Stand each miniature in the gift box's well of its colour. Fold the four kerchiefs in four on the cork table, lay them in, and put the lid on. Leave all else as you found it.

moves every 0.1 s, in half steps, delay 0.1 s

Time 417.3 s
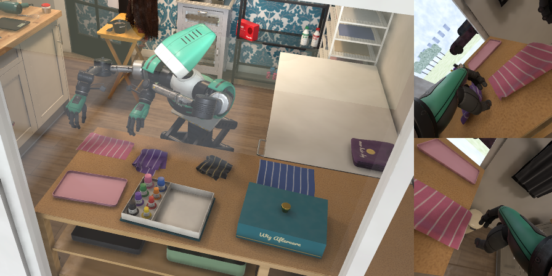C536 R369776649500600500464500407034t515522624i524571625m506572625r490541566l478539559e377754754 L434775639495598481539519590033t515477625i524429625m506429625r490460566l478461559e512724616

R501504496506526490500m500509500
R500504494505532488500
R500504494506536486500
R498506494506536486500
R498506494506536486500
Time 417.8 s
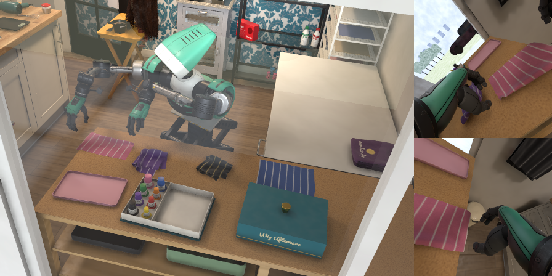C536 R369777648511599504442509419055t515512624i524582625m506582625r490541566l478539559e377754749 L434775639495598481539519590033t515477625i524429625m506429625r490460566l478461559e512724616

R500506494507536488500
R501504496509536487500
R501504496508536485500e501490475
R499504496506536486500
R499506496506534486500
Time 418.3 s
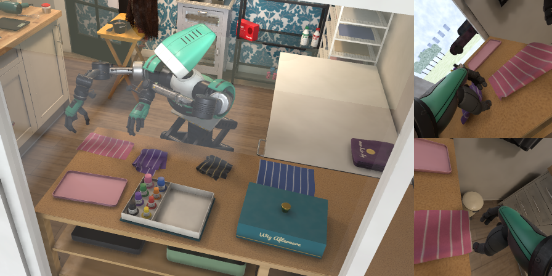C536 R369779647524597504422522442055t515512624i524582625m506582625r490541566l478539559e377753742 L434775639495598481539519590033t515477625i524429625m506429625r490460566l478461559e512724616

R501506496507534488500
R501506496506536486500
R499506496506536486500
R499506496508536485500
R499506496509536487500
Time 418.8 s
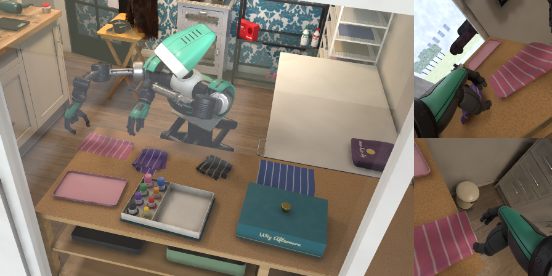C536 R370781646537593500412535469055t515512624i524582625m506582625r490541566l478539559e378753736 L434775639495598481539519590033t515477625i524429625m506429625r490460566l478461559e512724616

R501506496507536488500
R501508498506534486500
R500508500506534486500
R500508500506536486500
R501508498507536488500e503496482
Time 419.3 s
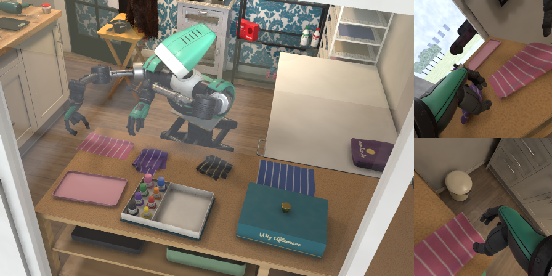C536 R370782645547588493412547499055t515512624i524582625m506582625r490541566l478539559e379753731 L434775639495598481539519590033t515477625i524429625m506429625r490460566l478461559e512724616

R503512497507534488500
R505520495507528488500
R509538495504518491500
R513554494
R512554497
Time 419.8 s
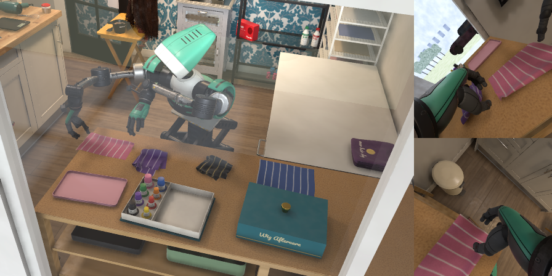C536 R372788643553584486419555522055t515512624i524582625m506582625r490541566l478539559e380755727 L434775639495598481539519590033t515477625i524429625m506429625r490460566l478461559e512724616

R508540498
R506520498
hold
hold
hold
R500502500498500494500
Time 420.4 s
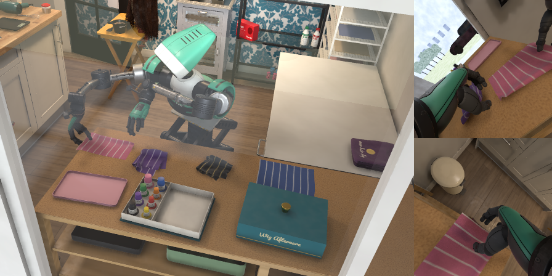C536 R373795643553584486419555522055t515512624i524582625m506582625r490541566l478539559e380759728 L434775639495598481539519590033t515477625i524429625m506429625r490460566l478461559e512724616

R502506499497500490500
R506508500497500488500
R512506499497500490500
R517504495
R519500495499500496500
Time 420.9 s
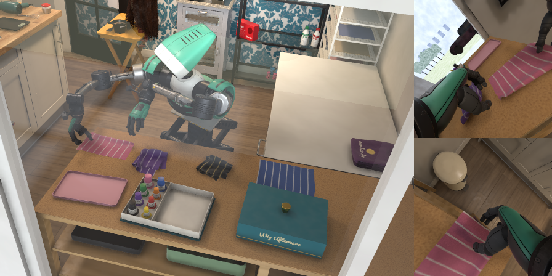C536 R375797642559579484423561521055t515512624i524582625m506582625r490541566l478539559e380760728 L434775639495598481539519590033t515477625i524429625m506429625r490460566l478461559e512724616

R517496495
R513492496
R510486497
R506482498
R502480501
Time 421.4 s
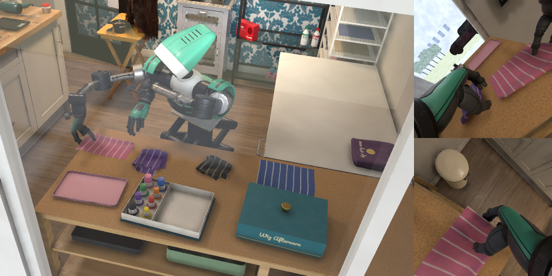C536 R378795641560579484424562520055t515512624i524582625m506582625r490541566l478539559e380760728 L434775639495598481539519590033t515477625i524429625m506429625r490460566l478461559e512724616

R501480502
R500480500
R500480500
R500480500
R500480500
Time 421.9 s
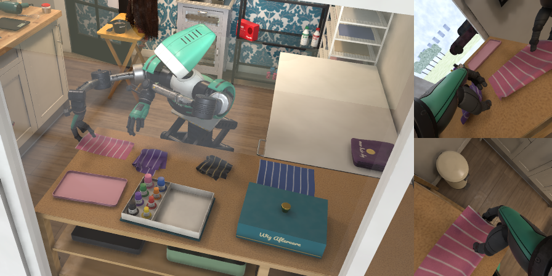C536 R378790641560579484424562521055t515512624i524582625m506582625r490541566l478539559e380759727 L434775639495598481539519590033t515477625i524429625m506429625r490460566l478461559e512724616

R502482499e499486498
R504486499
R504488501
R502492501
hold
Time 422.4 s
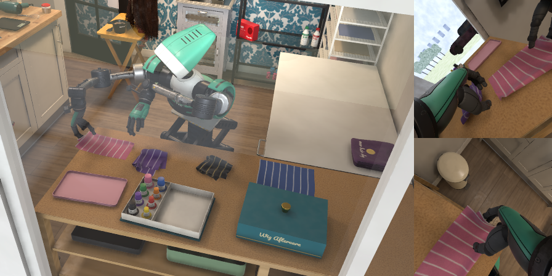C536 R379787641560579484424562520055t515512624i524582625m506582625r490541566l478539559e380756726 L434775639495598481539519590033t515477625i524429625m506429625r490460566l478461559e512724616

R500498500
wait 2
R500502500501500502500t500507500i500495500m500495500
R500502500501500504500
R500504500502500506500i500495500m500495500
R501502502502500506500t500504500i500495500m500495500
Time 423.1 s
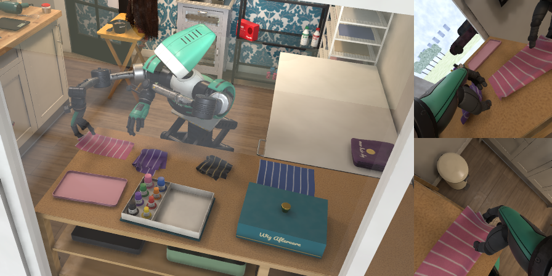C536 R379787641559579484423561521047t515516624i524578625m506578625r490541566l478539559e380756726 L434775639495598481539519590033t515477625i524429625m506429625r490460566l478461559e512724616

R501504502501500504500t500503500i500495500m500495500
R498502501501500504500t500503500i500495500m500495500
R498504501501500504500t500504500i500495500m500495500
R500502500501500504500t500504500i500495500m500495500
R501504502501500504500t500504500i500495500m500495500
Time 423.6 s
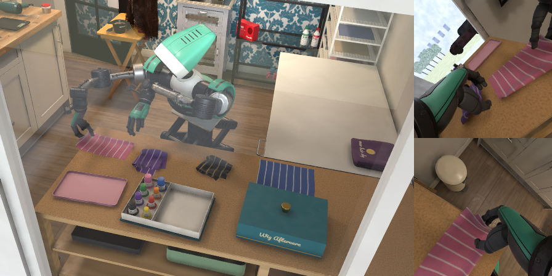C536 R378788641555582485421558521034t515521624i524571625m506571625r490541566l478539559e380756726 L434775639495598481539519590033t515477625i524429625m506429625r490460566l478461559e512724616

R498502501502500506500t500504500i500495500m500495500
R498502501502500506500t500504500i500495500m500495500
R500502500501500504500t500504500i500495500m500495500
R501502502501500504500t500505500i500495500m500495500
R499502502501500504500t500505500i500495500m500495500
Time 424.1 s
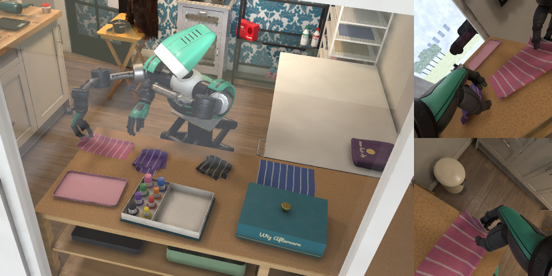C536 R378789641552584486419554522021t515527624i524563625m506563625r490541566l478539559e380756726 L434775639495598481539519590033t515477625i524429625m506429625r490460566l478461559e512724616

R498502501502500506500t500505500i500495500m500495500
R498502501t500505500i500495500m500495500
R500502500501500504500t500505500i500495500m500495500
R498502501501500504500t500505500i500494500m500495500
R500502500502500506500t500505500i500494500m500494500
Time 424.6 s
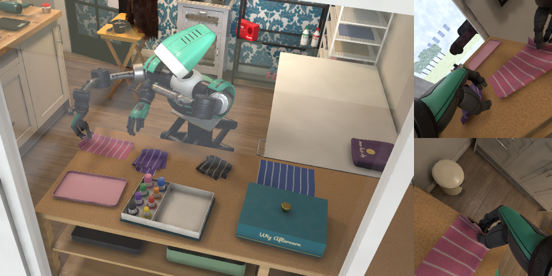C536 R377790642549586487417551523005t515535624i524555626m506555626r490541566l478539559e380756726 L434775639495598481539519590033t515477625i524429625m506429625r490460566l478461559e512724616

R498502501t500505500i500494499m500494500
R501502502501500504500t500506500i500494499m500494500
R499502502501500504500t500507500m500496499
Rt500507499i499498499
Rt501515495i497495498m499492496r500500499
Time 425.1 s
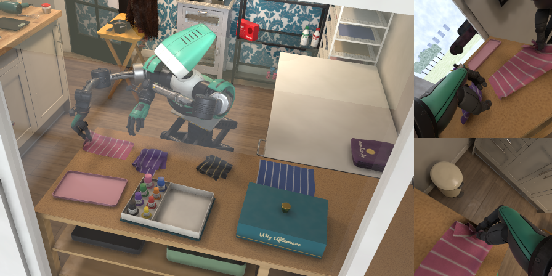C536 R377791642546588488415548523000t515537626i525549625m506550627r490541566l478539559e380756726 L434775639495598481539519590033t515477625i524429625m506429625r490460566l478461559e512724616

R500500500t502522492i496491497m499489494r500500497l501500497
Rt503527489i496489495m499487492
Rr500500497
Rr500500497l501501498
Rl501501498
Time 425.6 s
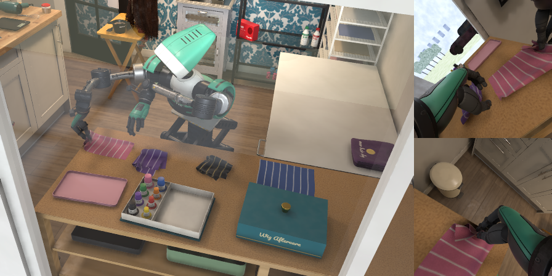C536 R377791642546588488415547523000t514539626i523549625m504549626r490541563l479539556e380756726 L434775639495598481539519590033t515477625i524429625m506429625r490460566l478461559e512724616

Rr500500497l500500498
Rl500500498
Rr500501497l500500498
Rl500501498
Rr499501498
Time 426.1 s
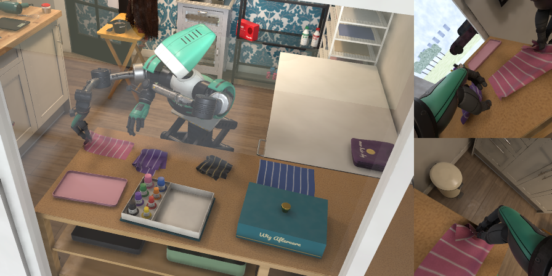C536 R377791642546588488415547523000t514539626i523549625m504549626r491541559l479540553e380756726 L434775639495598481539519590033t515477625i524429625m506429625r490460566l478461559e512724616

Rr499501498l500501499
Rl500501499
Rr500501499
Rr500501499
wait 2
R506492498501500504500 L514494492
R510484497502500506500e501480496 L529488484
R517474493503500510500e502466493 L546480473
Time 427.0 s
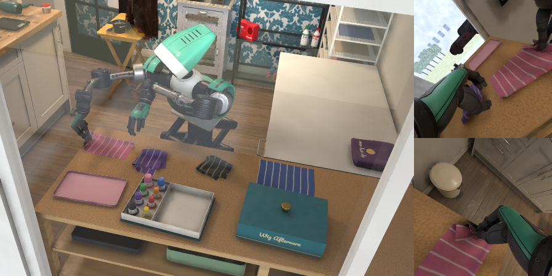C536 R377790642544589488414546523000t514539626i523549625m504549626r490543556l478542551e380756725 L436774638495598481540519590033t515477625i524429625m506429625r490460566l478461559e513724615

R519470493503502512500e504458491 L557476466
R521468494504502513500e506458490 L564474460
R521468494504502513500e507458488 L564476460
R523468492503500512500e510458483 L564476460
R523470492503500512500e512456482 L562476460
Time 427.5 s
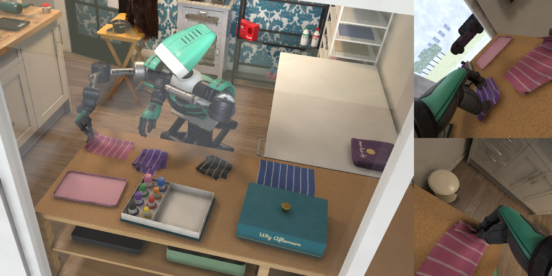C536 R382783640535593490410536526000t514539626i523549625m504549626r490543556l478542551e381746723 L450769629495598481539519590033t515477625i524429625m506429625r490460566l478461559e531724611

R525470491503500512500e514456482 L562476460
R526472491504502513500e516458481 L564480460502500499500
R528478490504502513500e517458481 L565486457506504498500
R528480490504502513500e519458480 L564492455507508496500
R530484490506500513500e522458481 L564496455507508496500
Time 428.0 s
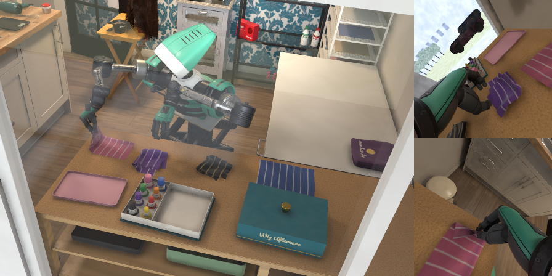C536 R387777638524597493407525527000t514539626i523549625m504549626r490543556l478542551e385736719 L466764618495598483541517590033t515477625i524429625m506429625r490460566l478461559e554728611

R532484489506500513500e525460477 L564498455508508498500
R534486488504502513500 L564498455508508498500
R536488488504502515500e532462472 L564500455510508497500
R536490488504502515500e538454471 L562500456510508497500
R536486488504502513500e541452474 L564498455508508498500
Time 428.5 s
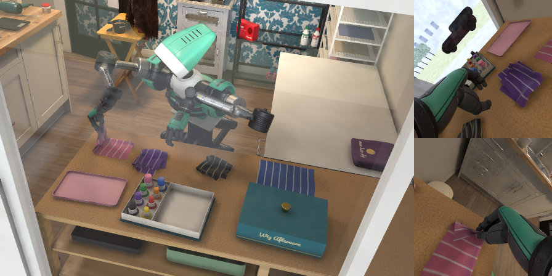C536 R395774635512599497405512529000t514539626i523549625m504549626r490543556l478542551e391727713 L482764607497600491548509587033t515477625i524429625m506429625r490460566l478461559e576739618

R535488490506502513500e541460474 L564500455508510498500
R534488488506502513500e543464474 L562498456508508498500
R532488489503502512500e539470477 L557498459508508498500
R528492490503500510500e533480478 L551500465505506496500
R521492492502500508500e524488483 L538498473503506497500
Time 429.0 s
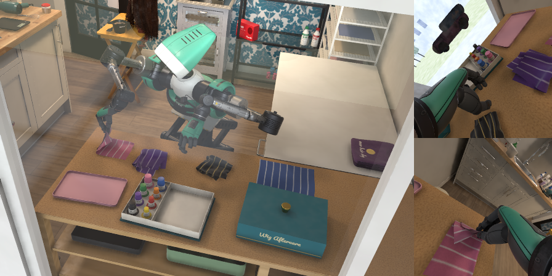C536 R403771632500600500405500531000t514539626i523549625m504549626r490543556l478542551e401716706 L497764596499600498554502584033t515477625i524429625m506429625r490460566l478461559e590748627

R513492494502500506500e517492487 L526498480504504499500
L514498490
R502500501501500502500
hold
R500500500 L500500500
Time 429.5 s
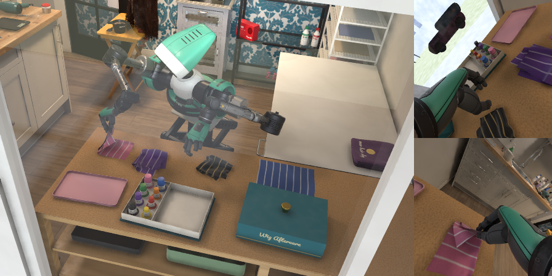C536 R406770631497600501405496531000t514539626i523549625m504549626r490543556l478542551e405714704 L502764593500600500556500583033t515477625i524429625m506429625r490460566l478461559e593750630

hold
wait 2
R509500495
R518502491501500502500
R529504486
R534506482501500504500
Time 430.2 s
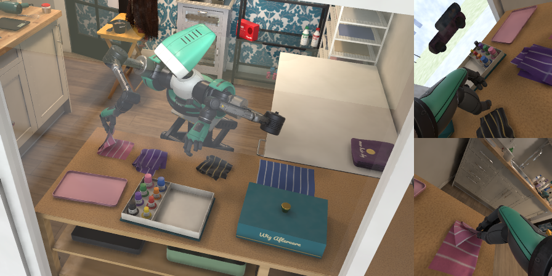C536 R407770630496600501405496531000t514539626i523549625m504549626r490543556l478542551e406715702 L502764592500600500556500583033t515477625i524429625m506429625r490460566l478461559e593750630

R536506480
R538506479501500504500
R538508481
R538512481501500504500
R536514482
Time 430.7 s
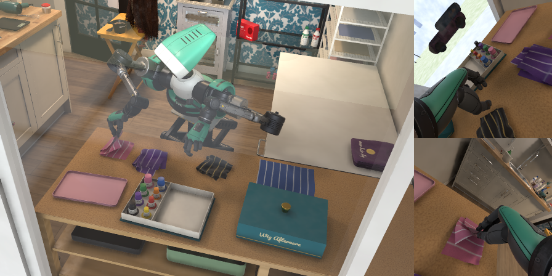C536 R416772626493600502405493531000t514539626i523549625m504549626r490543556l478542551e412717696 L502764592500600500556500583033t515477625i524429625m506429625r490460566l478461559e593750630

R534514482501500504500
R531514483e516524477
R527514486501500504500e513528478
R522512490e507528481
R515506494e505518488
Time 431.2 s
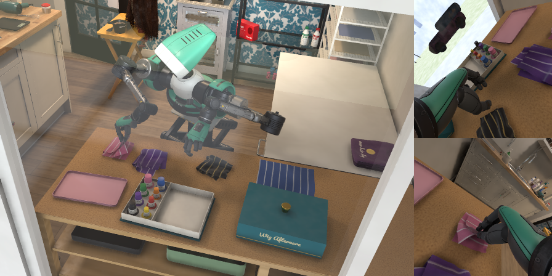C536 R424776621491600503405490531000t514539626i523549625m504549626r490543556l478542551e418721689 L502764592500600500556500583033t515477625i524429625m506429625r490460566l478461559e593750631

R507504496e502514491
R502498499
hold
hold
hold
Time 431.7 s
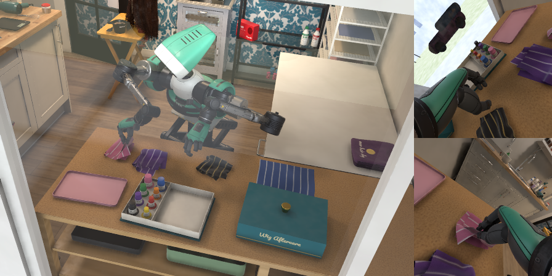C536 R426777620490599503406490531000t514539626i523549625m504549626r490543556l478542551e418724687 L502764592500600500556500583033t515477625i524429625m506429625r490460566l478461559e592751630

hold
hold
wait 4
R493498504501500502500
R486496508501500504500
R475492513501500504500
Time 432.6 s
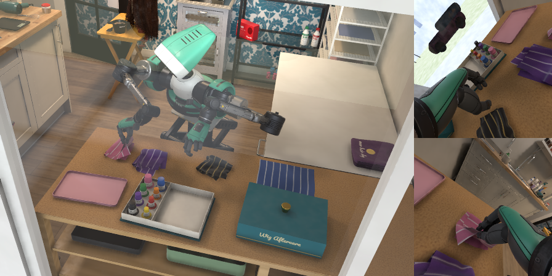C536 R425777621490599504406489531000t514539626i523549625m504549626r490543556l478542551e418724687 L502764592500600500556500583033t515477625i524429625m506429625r490460566l478461559e592751630

R469490515501500504500e488478518
R465490516502500506500e495468520
R467490517502500506500e500464521
R467494517502500506500e498472517
R471498514502500508500e499480513
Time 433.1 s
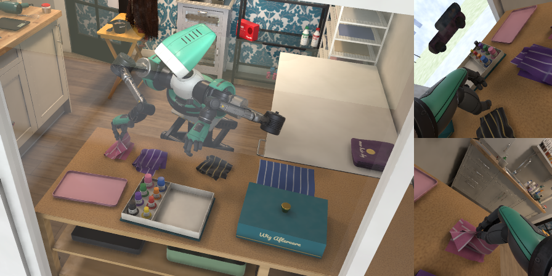C536 R418775625485599505406485531000t514539626i523549625m504549626r490543556l478542551e416719692 L502764593500600500556500583033t515477625i524429625m506429625r490460566l478461559e593750631

R490512509505502511500
R508526500506502513500e511522480
R519532495504502515500e514536469
R521536492504502513500e519534470
R523536494504502513500
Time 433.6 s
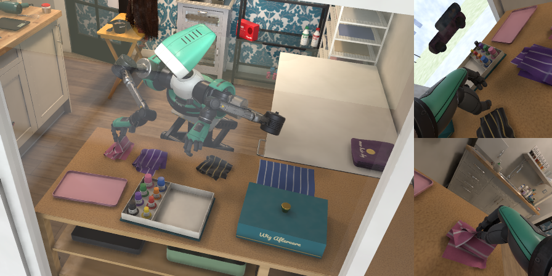C536 R417779625475597508409474531000t514539626i523549625m504549626r490543556l478542551e417720690 L502764592500600500556500583033t515477625i524429625m506429625r490460566l478461559e593750630

R523532494503502512500
R521530494505502509500
R517526493502502508500e528514482
R513520494502502506500e525508487
R510512497501502504500e520504490
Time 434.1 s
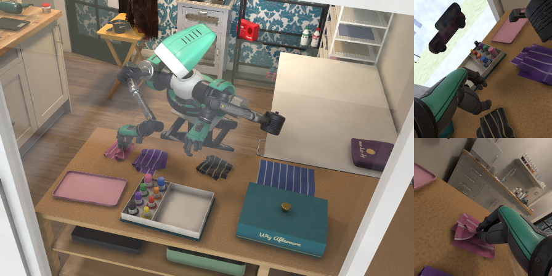C536 R421787624467594511412465532000t514539626i523549625m504549626r490543556l478542551e424726684 L502764592500600500556500583033t515477625i524429625m506429625r490460566l478461559e593750631

R506506500
hold
hold
R500500500
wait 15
R504500501501500502500
R506500500
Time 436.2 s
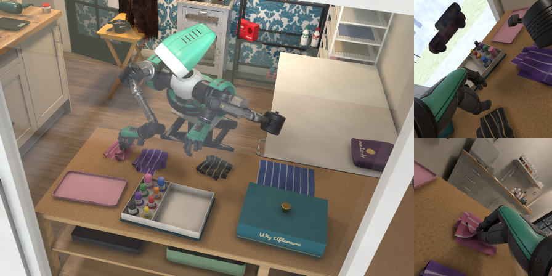C536 R422788623467593512412465532000t514539626i523549625m504549626r490543556l478542551e427727683 L502764592500600500556500583033t515477625i524429625m506429625r490460566l478461559e593750631

R513500501
R515500500e516494498
R516502500501500502500
R516502498
R514502498
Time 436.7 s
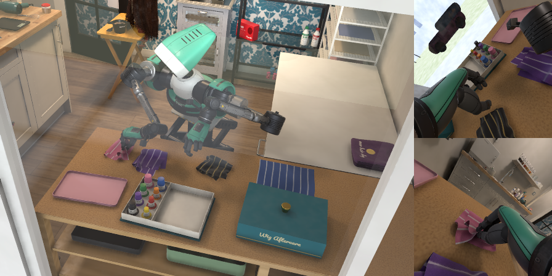C536 R425789623466593512413463532000t514539626i523549625m504549626r490543556l478542551e430726682 L502764592500600500556500583033t515477625i524429625m506429625r490460566l478461559e593750631

R512500499
R509500502
R509500502e508496500
R504500501e510496497
hold
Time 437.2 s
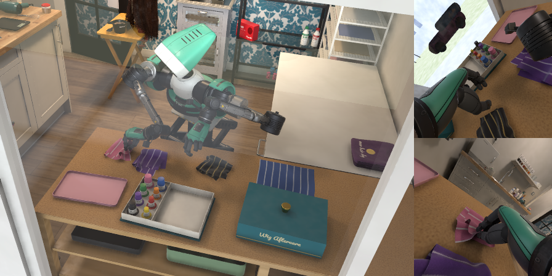C536 R428789623465593513413463532000t514539626i523549625m504549626r490543556l478542551e432727681 L502764592500600500556500583033t515477625i524429625m506429625r490460566l478461559e593750631

hold
hold
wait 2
Rt503522491i498492496m501490494r500500501
R502498499t502507496i500504500m502502498r500499504l501498502
R502496501t501490499i501516501m503516500r500498508l500499505
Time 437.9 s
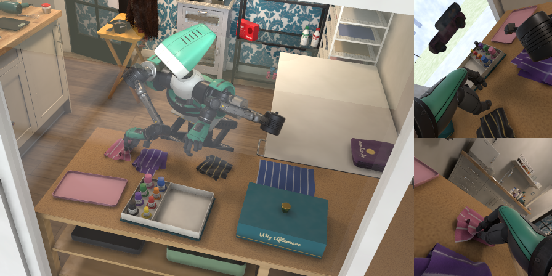C536 R428789623465593513413463532000t514539625i524549625m502548626r490543556l478542551e432726681 L502764592500600500556500583033t515477625i524429625m506429625r490460566l478461559e593750630

R504496501t501483499i500520500m503521500r500499506l500498505
R504496501t500481501i500518500m503520500
R504494499t500490500i499510500m501510500r500500502l500500502
R504492499i499503500m501503500r500500502l501500502
R504490499r500500502e511490501
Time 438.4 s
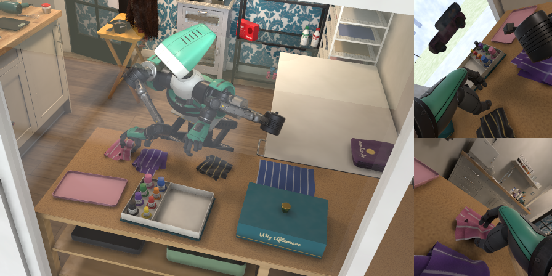C536 R429788623465593513413463532034t515522624i524571626m506572625r490541564l478539557e433726681 L502764592500600500556500583033t515477625i524429625m506429625r490460566l478461559e593750630

R502484501499498496500l500500502e500484506
R499474502497496490500r500499501l500500502e479482514
R490462503493494483500e452484522
R482460503495492481500e445486526
R478462502495486481500e440488529
